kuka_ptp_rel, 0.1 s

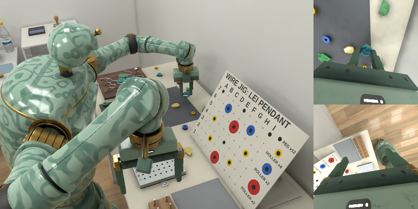R joints 167 68 -117 101 -129 156 -137, 419 -400 314, 0 1 -100, -97 -26 -1, 110. L joints 96 64 -78 101 124 -114 -11, 531 360 57, 2 -1 -100, 100 8 2, 32. Torso joints 191. Base. Camera 473 -843 812, -6 83 -56, 100 3 -5

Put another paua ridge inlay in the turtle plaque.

L: PTP_REL {A1 -0.83, A2 4.49, A3 0.64, A4 4.71, A5 0.40, A6 0.05, A7 -2.78}
L: GRIP(22.6)
